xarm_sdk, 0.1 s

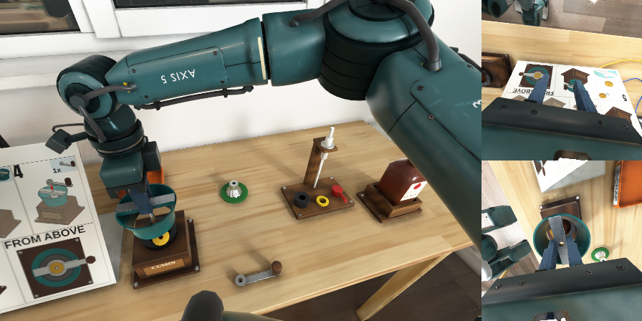R 391 122 179, -3 -1 -100, 99 13 -3, 20. L 282 386 209, 0 0 -100, 0 100 0, 48. Base. Head -8 41. Camera 113 -11 500, 75 -10 -66, -14 -99 0
right.set_servo_cartesian([391.4, 121.9, 179.2, -178.1, 0.2, 97.2])
right.set_gripper_position(152)
left.set_servo_cartesian([282.4, 386.5, 209.0, 179.9, 0.1, -180.0])
left.set_gripper_position(371)
base.move(0.0, 0.0, 0.0)
head.move(-7.9, 41.0)

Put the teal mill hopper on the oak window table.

right.set_servo_cartesian([390.9, 120.7, 205.2, -179.8, -0.3, 97.2])
right.set_gripper_position(0)
left.set_servo_cartesian([282.4, 386.4, 209.1, 179.9, 0.1, -180.0])
base.move(-0.1, -0.1, 0.0)
